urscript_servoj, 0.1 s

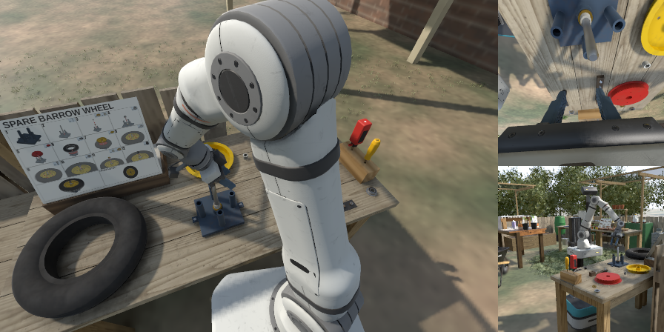R joints -38 17 122 -32 59 -43, 421 151 223, 12 -49 -86, 98 22 1, 49. Torso joints 528. Base. Head -7 49. Camera 1 140 757, 65 -8 -75, -13 -99 0
servoj([-0.6609, 0.2962, 2.1296, -0.5631, 1.0311, -0.7559])
rq_move(142)
set_torso([0.528])
set_base([0.000, 0.000, 0.0000])
set_head([-0.1285, 0.8539])

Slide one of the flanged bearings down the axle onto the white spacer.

servoj([-0.5507, 0.2346, 2.2648, -0.6406, 0.9348, -0.7736])
set_base([0.000, 0.000, 0.0001])
